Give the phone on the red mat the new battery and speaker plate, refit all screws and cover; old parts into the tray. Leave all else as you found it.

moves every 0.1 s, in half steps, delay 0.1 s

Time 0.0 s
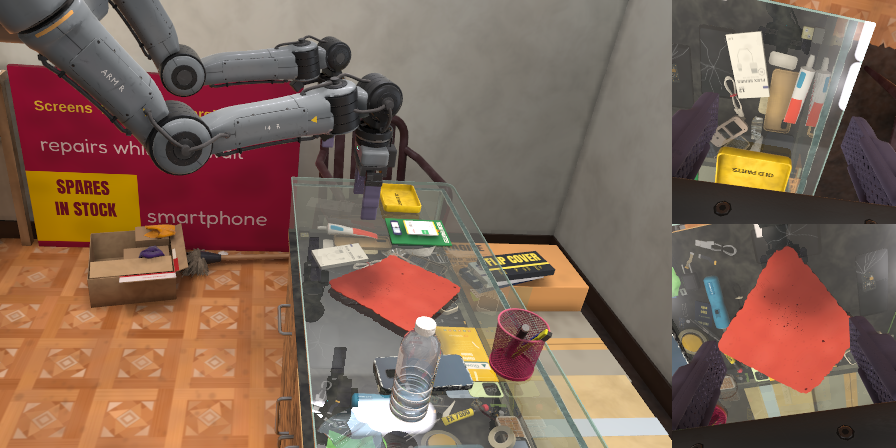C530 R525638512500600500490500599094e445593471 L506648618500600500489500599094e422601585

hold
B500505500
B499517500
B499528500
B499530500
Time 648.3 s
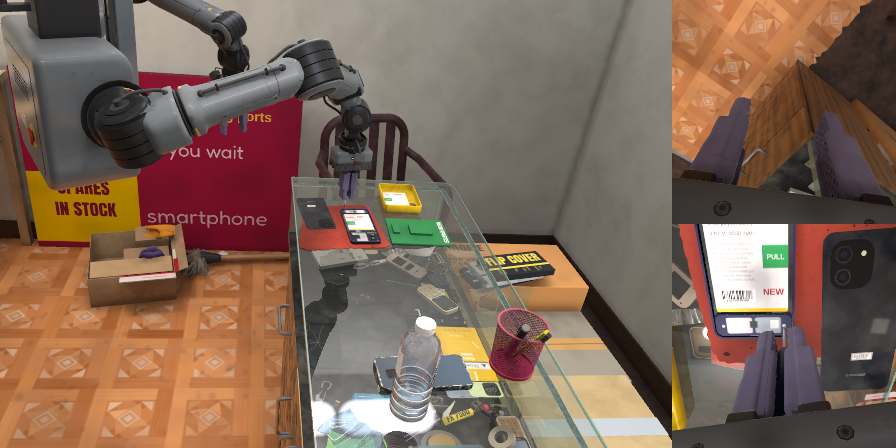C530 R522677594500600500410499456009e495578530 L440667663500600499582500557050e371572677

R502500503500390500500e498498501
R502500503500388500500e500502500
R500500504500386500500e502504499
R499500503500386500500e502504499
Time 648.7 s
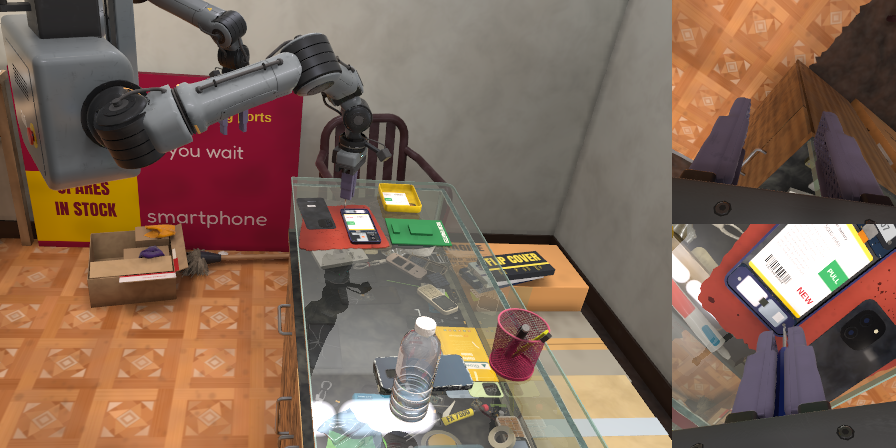C530 R522677595500600499475499403009e494577531 L440667663500600499582500557050e371572677

R501500502500384500500e502504499
R498500501500382500500e500500500
R497500502500382500500e500500500
R497500502500384500500e502504499
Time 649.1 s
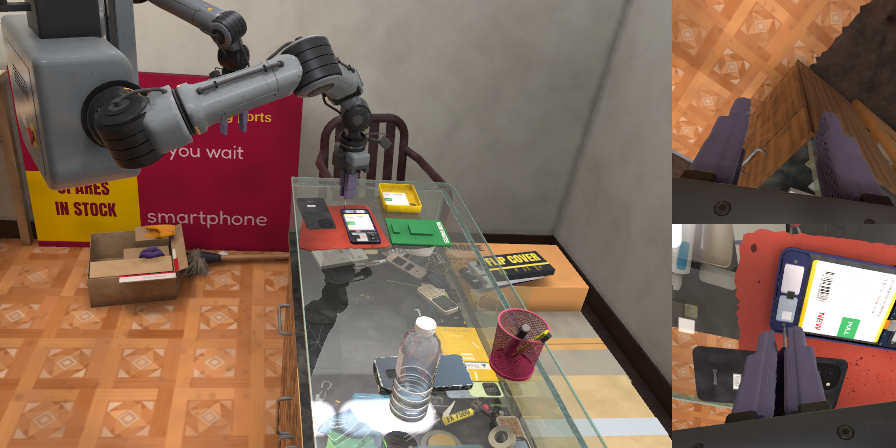C530 R522677595500600500560500420009e494577531 L440667663500600499582500557050e371572677

R498500501498384501500e502504499
R498500501498382501500e502504499
R497502502501382502500e500500500
R497502499501384502500e499496498
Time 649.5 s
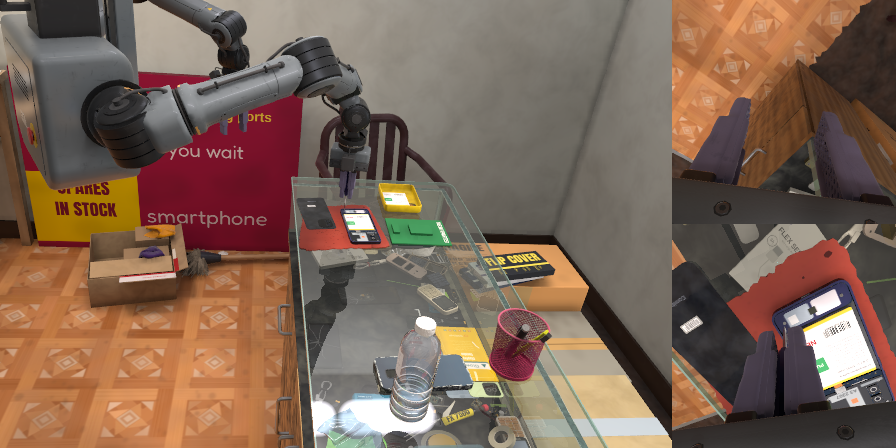C530 R521677596500600500600500497009e495578531 L440667663500600499582500557050e371572677

R499500498500384500500e499496498
R498502497500386500500
R497504499500422500500e498496501
R500504500500470500500
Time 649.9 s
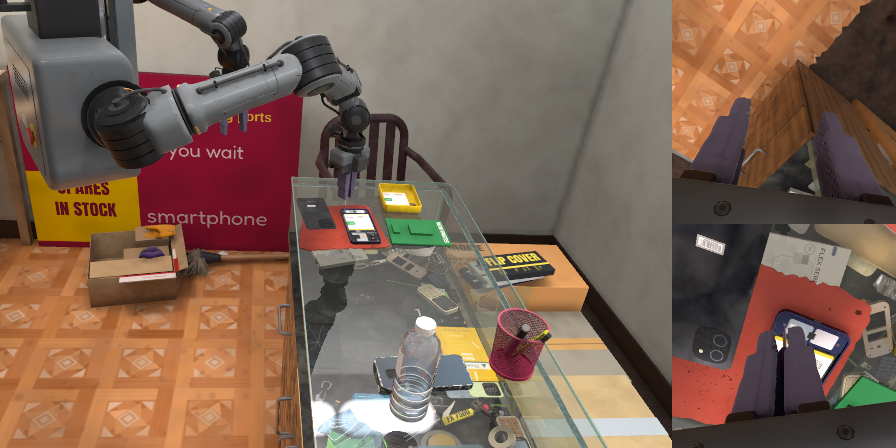C530 R521677595500600500565500576009e494577531 L440667663500600499582500557050e371572677

R500504500e505512497
R500504500500502500500e507516496
R500506500500518500500
R502504499500540500500
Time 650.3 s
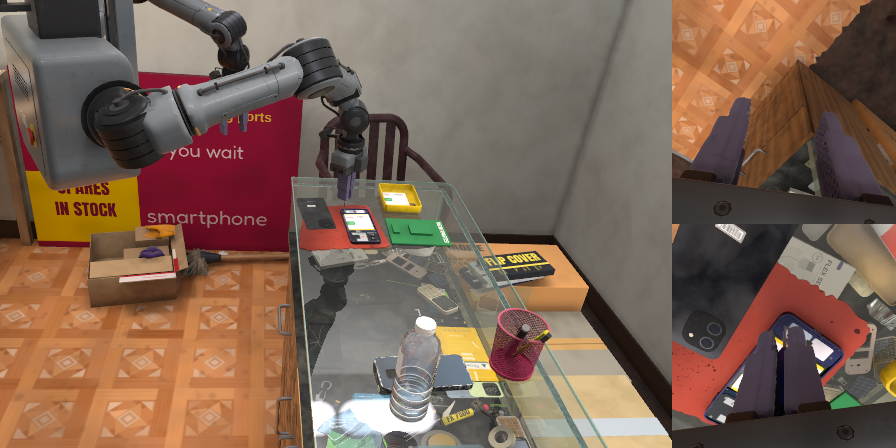C530 R521678595500600500555500583009e495579531 L440667663500600499582500557050e371572677

R502504499500564500500
R500504500500584500500
R500504500500600500500
R502504499500612500500e506520499
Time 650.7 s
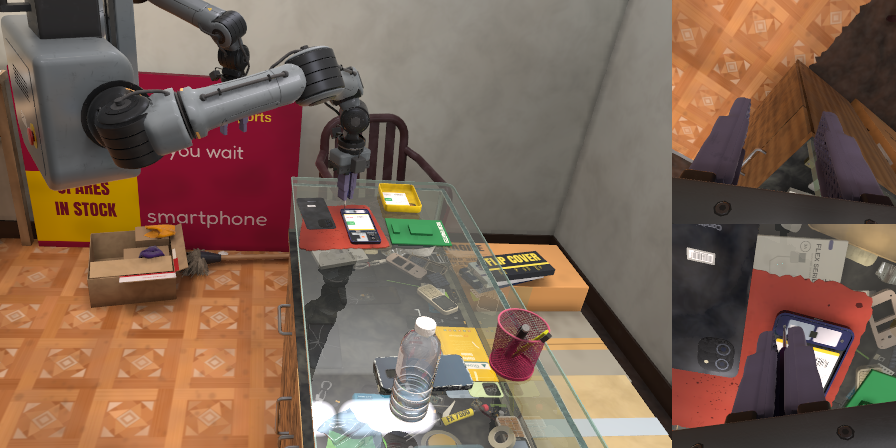C530 R521678596500600500586500551009e496582530 L440667663500600499582500557050e371572677

R502504499500616500500
R502504499500618500500
R503504498500620500500e503510501
R502504496500618500500
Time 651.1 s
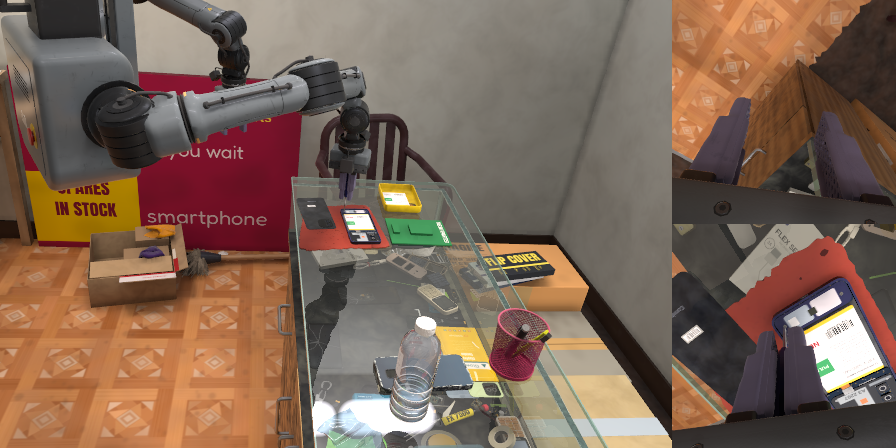C530 R521678596500600500594500467009e498587529 L440667663500600499582500557050e371572677

R501504497500616500500e502506499
R500504496498618501500e498496501
R500504496498618501500
R500504496500618500500e502504496
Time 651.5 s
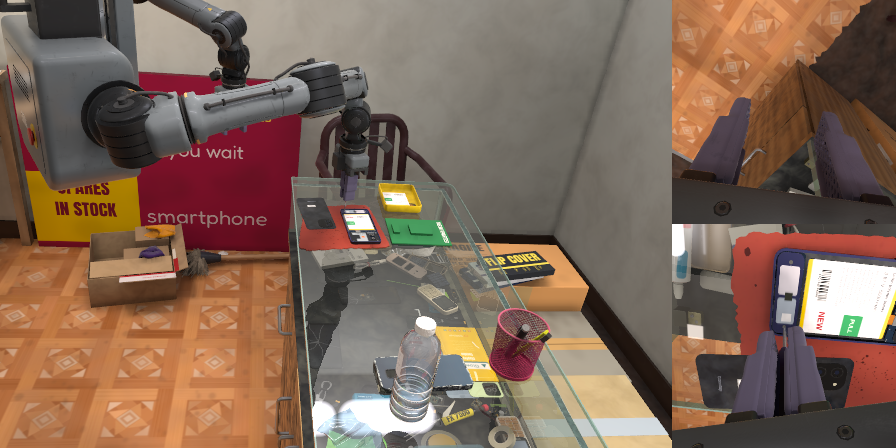C530 R522678595500600500533500405009e498587529 L440667663500600499582500557050e371572677

R498504497500616500500e501500497
R498504497500616500500e501498497
R498504497500618500500e502502499
R496504498500618500500e502504499
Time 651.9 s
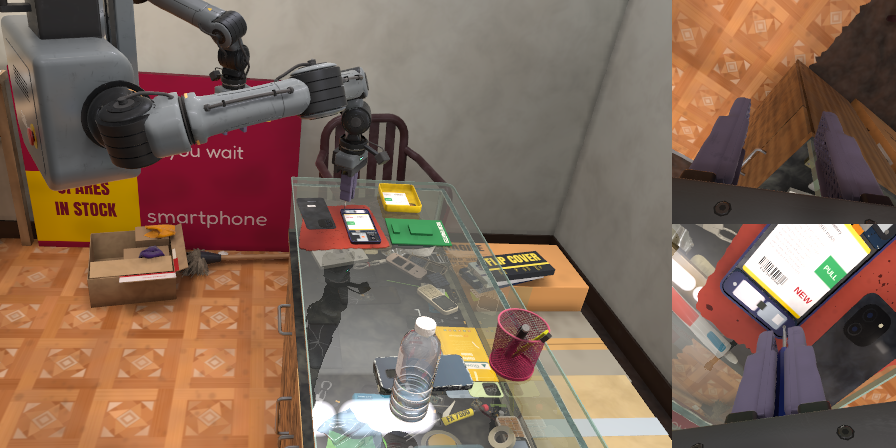C530 R522678595500600500446500416009e499588528 L440667663500600499582500557050e371572677

R496504498498616501500e500502500
R496504498498616501500e500502500
R496504498500618500500e502504499
R497504499500618500500e500500500
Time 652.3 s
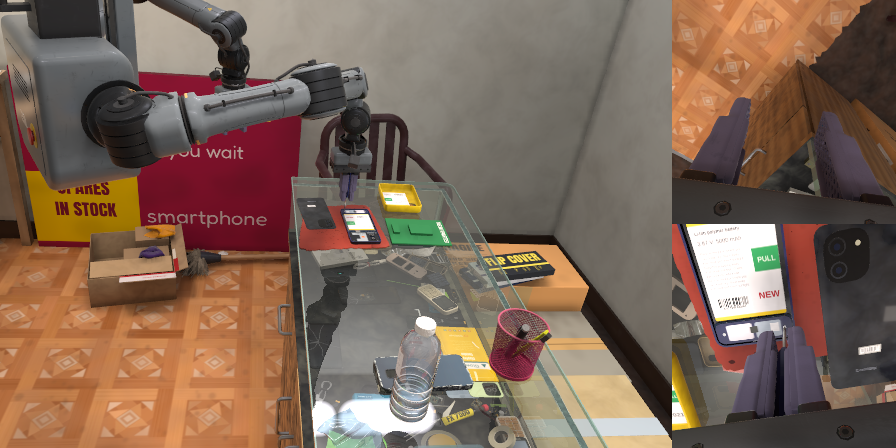C530 R521678594500600500401499490009e499588527 L440667663500600499582500557050e371572677

R496504500500616500500e500500500
R496504500500616500500e499498503
R497504502500608500500
R498504501500594500500
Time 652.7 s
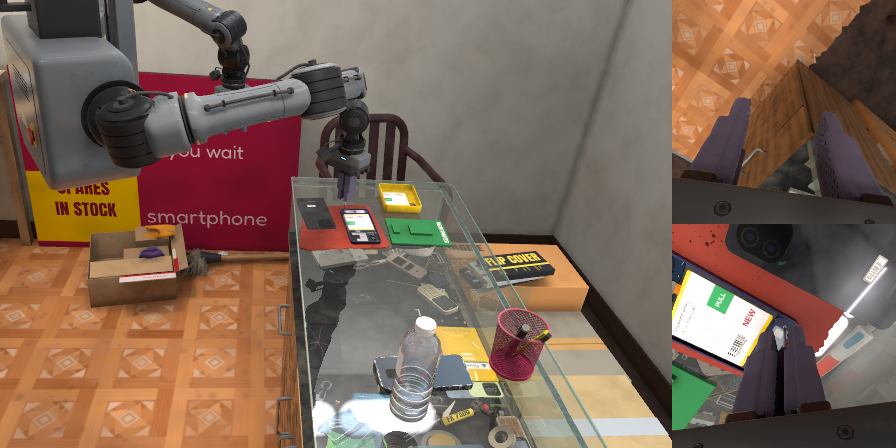C530 R521678594500600500430500571009e499587527 L440667663500600499582500557050e371572677

R498504501500562500500
hold
hold
R499504498500500500500
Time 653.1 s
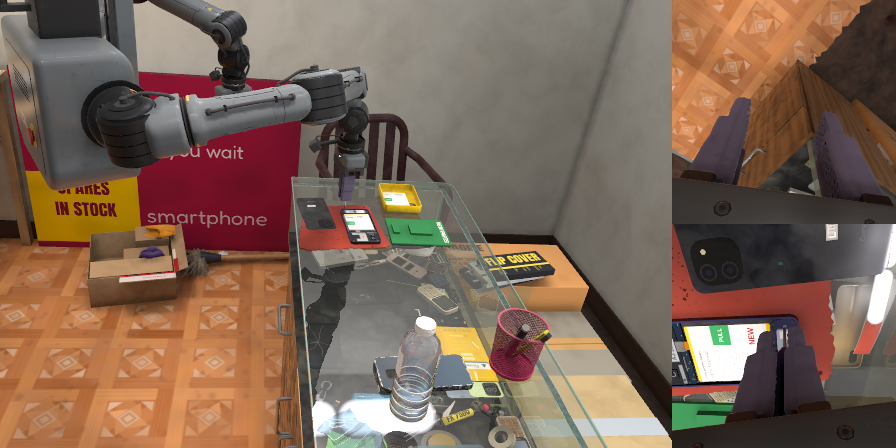C530 R521678595500600500470500595009e499590527 L440667663500600499582500557050e371572677

hold
hold
hold
hold
R499492498498496501500e495480503
